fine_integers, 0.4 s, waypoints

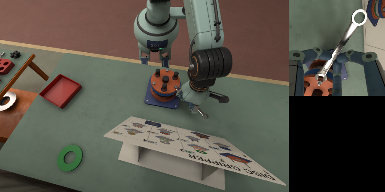R 577 96 109, -6 9 -99, 53 -84 -11, 8, tips 0 -19 133, 7 4 132, -7 5 132. Base. Camera 817 -82 614, -48 -1 -88, 1 100 -2
57710,9560,10861,-29184,-8436,527,792,0,-1934,13286,674,437,13231,-702,482,13223,0,0,0

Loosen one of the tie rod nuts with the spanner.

57106,8964,10861,-29147,-8565,460,0,0,-1561,13088,265,167,12923,-362,189,12926,-5,34,0
